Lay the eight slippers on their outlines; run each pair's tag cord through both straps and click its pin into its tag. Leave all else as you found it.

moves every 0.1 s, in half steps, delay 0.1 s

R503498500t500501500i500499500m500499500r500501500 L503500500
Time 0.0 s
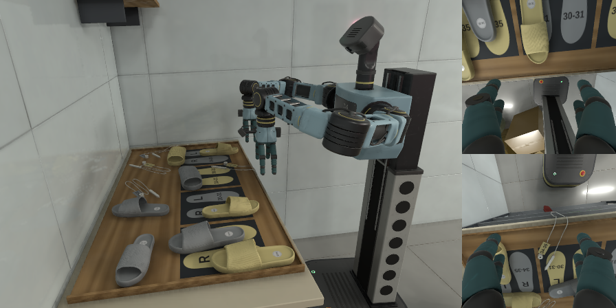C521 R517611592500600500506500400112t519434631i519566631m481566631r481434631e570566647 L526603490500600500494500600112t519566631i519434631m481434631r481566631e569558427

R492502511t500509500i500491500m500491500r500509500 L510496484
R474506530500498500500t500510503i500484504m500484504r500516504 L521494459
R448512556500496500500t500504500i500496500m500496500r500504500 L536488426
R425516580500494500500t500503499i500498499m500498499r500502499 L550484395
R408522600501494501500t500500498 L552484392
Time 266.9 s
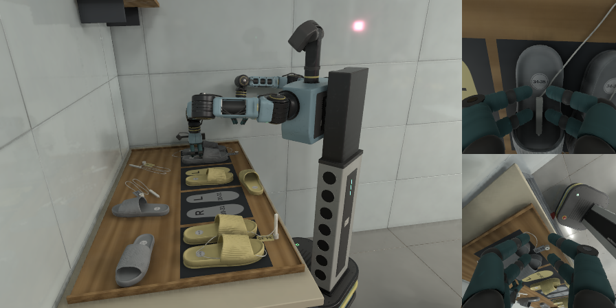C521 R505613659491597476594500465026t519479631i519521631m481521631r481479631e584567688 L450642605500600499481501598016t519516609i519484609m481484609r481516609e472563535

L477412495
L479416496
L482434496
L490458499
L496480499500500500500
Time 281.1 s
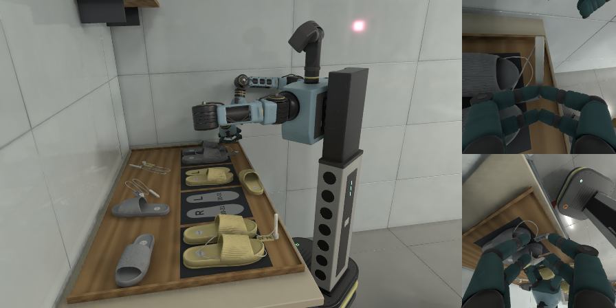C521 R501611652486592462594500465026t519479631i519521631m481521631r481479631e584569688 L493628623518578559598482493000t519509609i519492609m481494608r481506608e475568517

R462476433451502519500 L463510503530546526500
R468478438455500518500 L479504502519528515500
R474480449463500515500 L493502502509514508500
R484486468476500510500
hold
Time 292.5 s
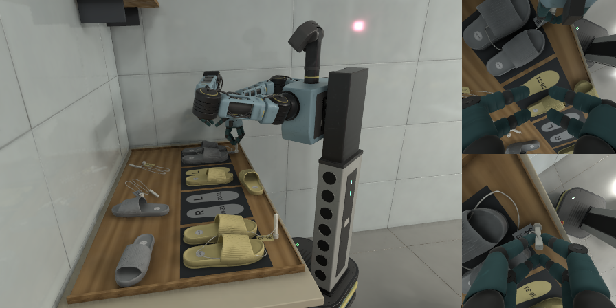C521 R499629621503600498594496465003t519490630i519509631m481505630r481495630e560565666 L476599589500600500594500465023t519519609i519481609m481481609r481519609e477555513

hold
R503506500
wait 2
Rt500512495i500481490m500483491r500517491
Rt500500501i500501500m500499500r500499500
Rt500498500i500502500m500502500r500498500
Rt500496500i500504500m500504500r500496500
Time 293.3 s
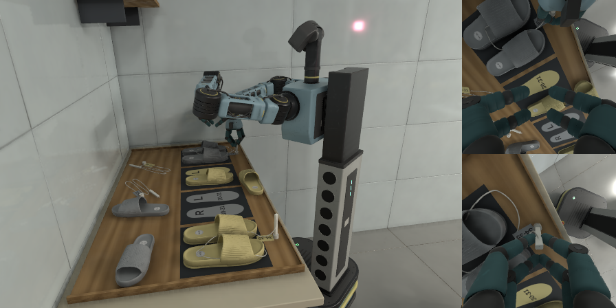C521 R499631621503600498594496465005t519489630i519510631m481506630r481494630e560566665 L476599589500600500594500465023t519519609i519481609m481481609r481519609e477555513

Rt500490500i500510500m500512500r500489500
Rt500488500i500511499m500512500r500488500
Rt500494501i500507500m500511501r500489501
hold
hold
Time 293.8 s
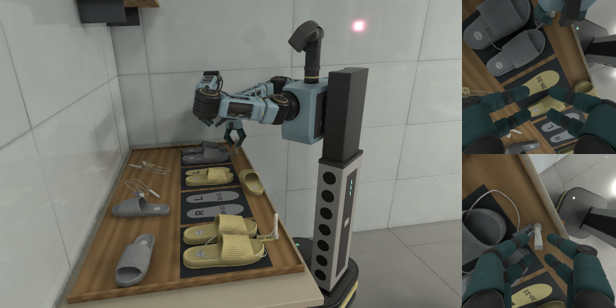C521 R499631621503600498594496465027t519477631i519521631m481518631r481482630e560567665 L476599589500600500594499465023t519519609i519481609m481481609r481519609e477555513

Rt500501500
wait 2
R504480501
R504460501
R503436500
R503422500
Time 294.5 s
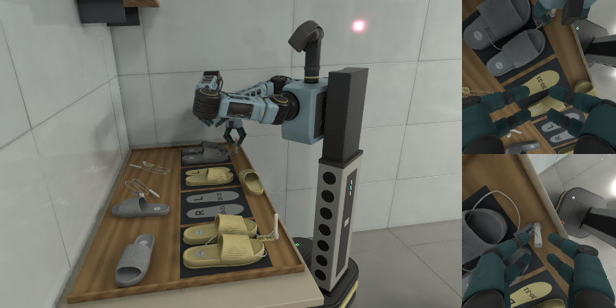C521 R499629621503600498594496465026t519479631i519521631m481520631r481480631e560565666 L476599589500600500594499465023t519519609i519481609m481481609r481519609e477555513

R503426500
R503440500
R503464500
hold
hold
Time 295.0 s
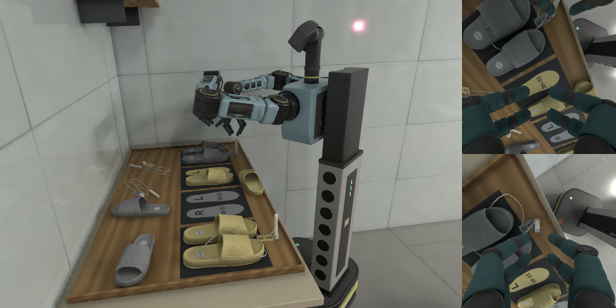C521 R499615621503600498594497465026t519479631i519521631m481520631r481480631e560559666 L476599588500600500594499465023t519519609i519481609m481481609r481519609e477555513

hold
hold
B500500501
B500499505
B500499510
B500498516
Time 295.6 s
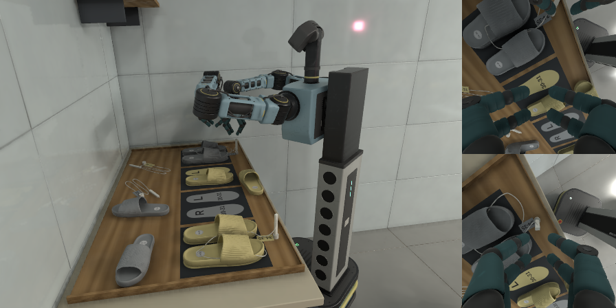C521 R499615620503600498594496466026t519479631i519521631m481520631r481480631e560559666 L476599588500600500594499466023t519519609i519481609m481481609r481519609e478555513

B499497521
B499496527
B499496532
B499495537
B499494541
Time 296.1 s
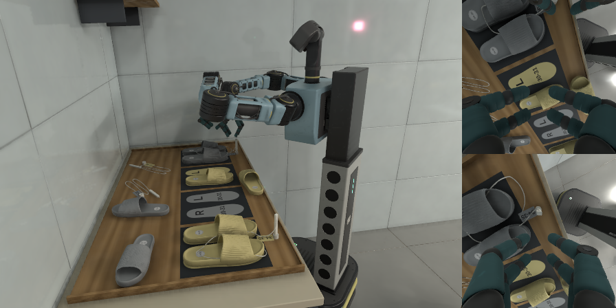C521 R496615612503600498597496475026t519479631i519521631m481520631r481480631e553559664 L477599578500600500597500475023t519519609i519481609m481481609r481519609e484555504

B499493546
B499493551
B499492555
B499491559
B499491564
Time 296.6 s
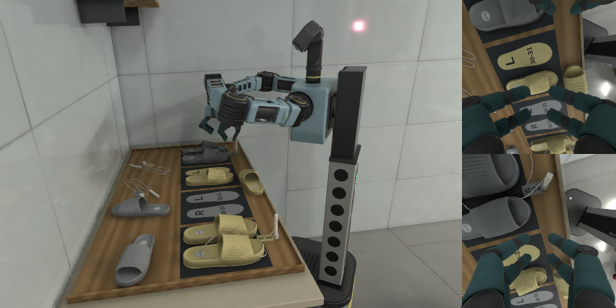C521 R493615596504600499600496494026t519479631i519521631m481520631r481480631e540559658 L480599559500600500600499494023t519519609i519481609m481481609r481519609e501555489

B499491567
B499490570
B499489574
L503498503 B499489577
B499489579
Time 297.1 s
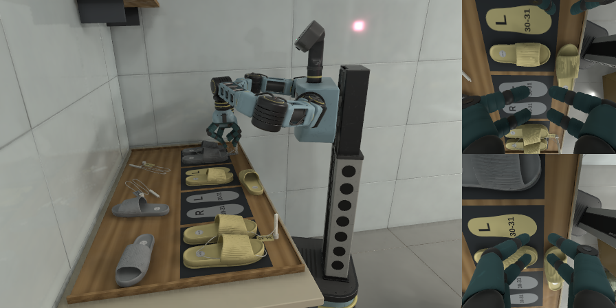C521 R493615574504600500598496520026t519479631i519521631m481520631r481480631e524559646 L491599534501600500598499520023t519519609i519481609m481481609r481519609e528555472

B499489581
B499488583
B499488585
B499488586
B499488587
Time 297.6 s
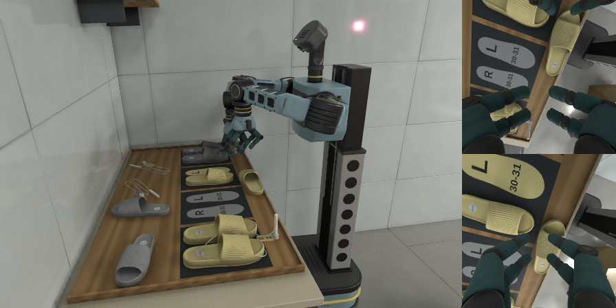C521 R501615548504600501587496549026t519479631i519521631m481520631r481480631e508559626 L511599510501600500587499549023t519519609i519481609m481481609r481519609e565555462

B499488587
B499488588
B498488588
B498487587
B499487586
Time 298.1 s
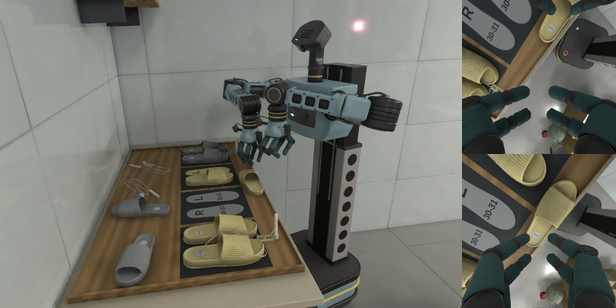C521 R518615525503600502567496574026t519479631i519521631m481520631r481480631e499559601 L539599492501600500567499574023t519519609i519481609m481481609r481519609e605555464

B499488585
B499489584
B499489582
B499488580
B499489577
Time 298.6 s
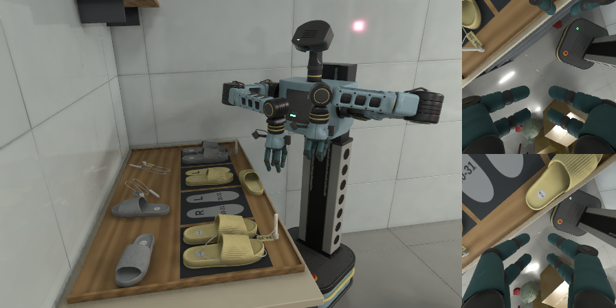C521 R540615509502600503541496591026t519479631i519521631m481520631r481480631e499559576 L570599484500600500541499591023t519519609i519481609m481481609r481519609e642555478

B499489575
B499490572
B499490568
B499491564
B499492561
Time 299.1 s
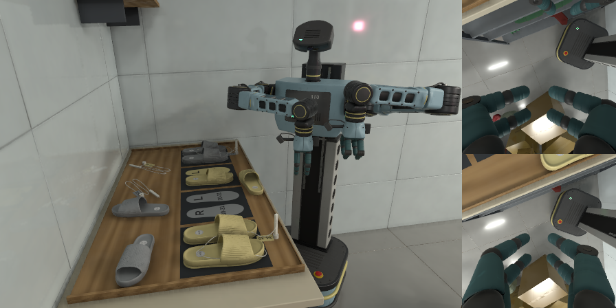C521 R562615502501600504515496599026t519479631i519521631m481520631r481480631e505559554 L598599486500600500515499599023t519519609i519481609m481481609r481519609e669555500

B499492557
B499493552
B499493548
B499494543
B499495539
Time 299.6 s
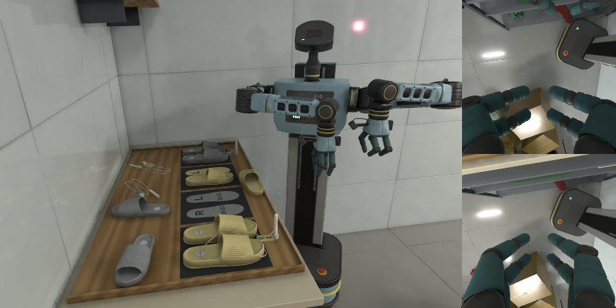C521 R579615500500600504495496600026t519479631i519521631m481520631r481480631e513559540 L617599492500600501495500600023t519519609i519481609m481481609r481519609e685555520

B499496533
B499496528
B500496523
B500497518
B500498512
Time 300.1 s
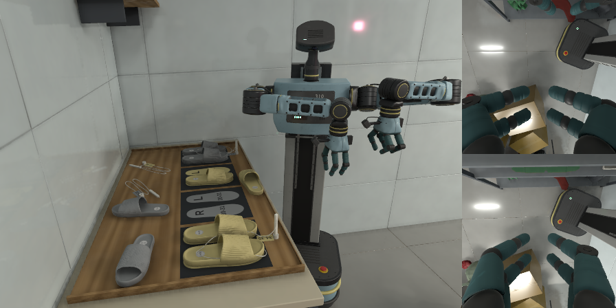C521 R589615501500600504484496599026t519479631i519521631m481520631r481480631e519559532 L628599496500600500484500599023t519519609i519481609m481481609r481519609e692555533

B500499507
hold
hold
hold
R475500512501484499500t500490500i500510500m500511500r500489500
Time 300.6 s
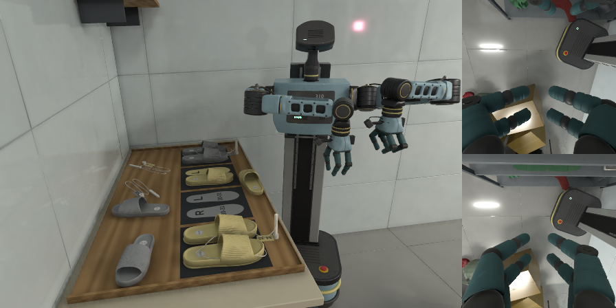C521 R590615501500600504482496598026t519479631i519521631m481520631r481480631e520559531 L629599497500600501482499598023t519519609i519481609m481481609r481519609e694555536

R447502520503466497500t500478500i500522500m500523500r500477500
R408506534506442494500t500475500i500525500m500525500r500474500
R379508544507426493500
R361510551508412491500
R352510554510406493500
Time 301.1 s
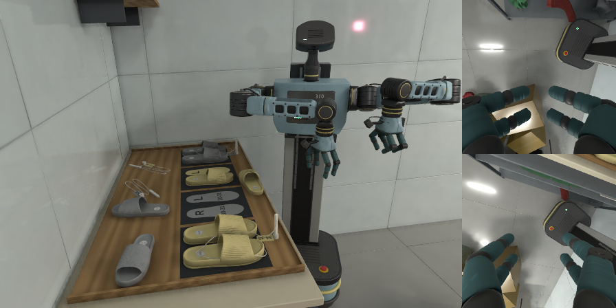C521 R575616506502600506451495587075t519454631i519545631m481544632r481455631e507560533 L629599497500600501482499598023t519519609i519481609m481481609r481519609e694555536

R351510556510404493500r500499500
R351510556510402493500
R348510556510402493500m500501500
R348510556511402494500
R352510554511406494500
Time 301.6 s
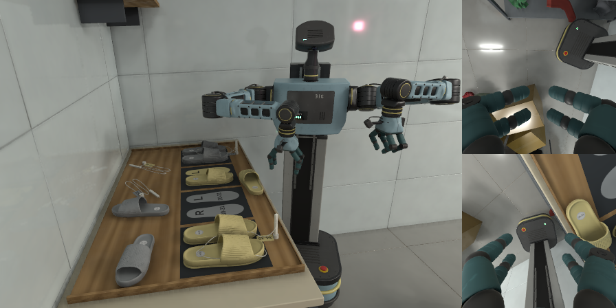C521 R547618516501599512409496541078t519452631i519547631m481547631r481453631e480565547 L629599497500600501482499598023t519519609i519481609m481481609r481519609e694555536

R363508551511410494500
R387506544508426494500
R416504532507444496500
R451502519504468499500
hold
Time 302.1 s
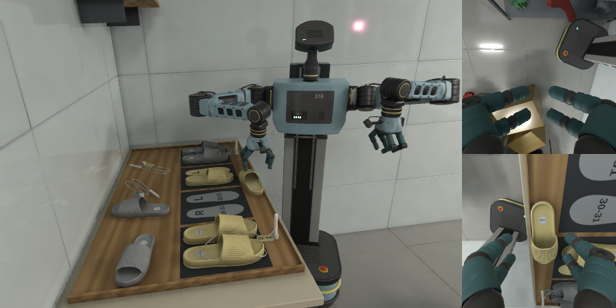C521 R520620526497598518402501481078t519452631i519547631m481547631r481453631e464567566 L629599497500600501482500598023t519519609i519481609m481481609r481519609e694555536

R493500504
hold
hold
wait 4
R503498500
hold
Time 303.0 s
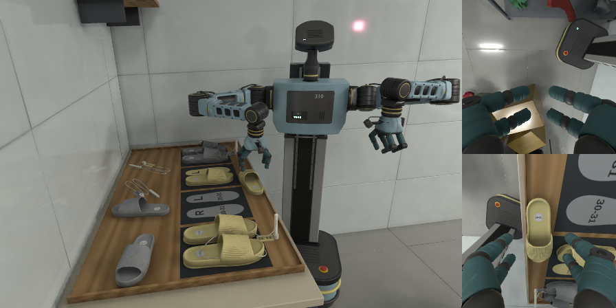C521 R518620527496598519403500477078t519452631i519547631m481547631r481453631e463567568 L629599497500600501482500598023t519519609i519481609m481481609r481519609e694555536

R500500500
R499500501
hold
hold
R501518501500498500500e501498499
R501540501
